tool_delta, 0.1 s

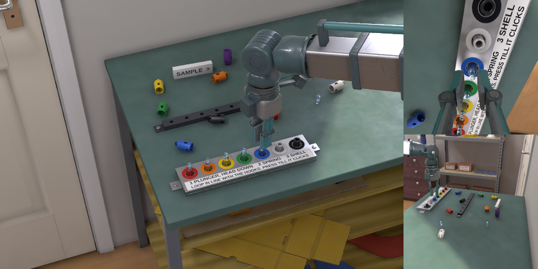R 83 998 1086, 0 100 0, 53 0 -85, 17. Base. Camera 1059, -3 67 74, 100 5 0

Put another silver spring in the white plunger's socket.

R522471486500500499500 B500500500
